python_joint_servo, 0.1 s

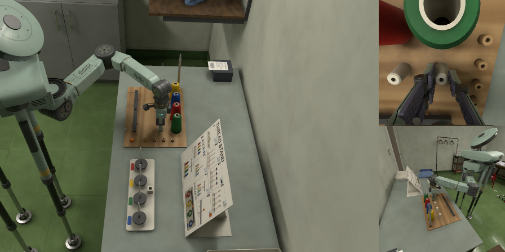R joints -42 96 86 109 82 92 133, 682 -108 847, 0 0 -100, -35 -94 0, 23. Torso joints 615. Base. Camera 230 -1210 2187, 33 58 -74, 91 -41 8
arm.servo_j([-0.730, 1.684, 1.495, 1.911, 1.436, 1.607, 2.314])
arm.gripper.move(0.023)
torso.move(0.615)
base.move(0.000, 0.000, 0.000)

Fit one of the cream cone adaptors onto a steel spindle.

arm.servo_j([-0.730, 1.689, 1.488, 1.909, 1.428, 1.612, 2.314])
arm.gripper.move(0.016)
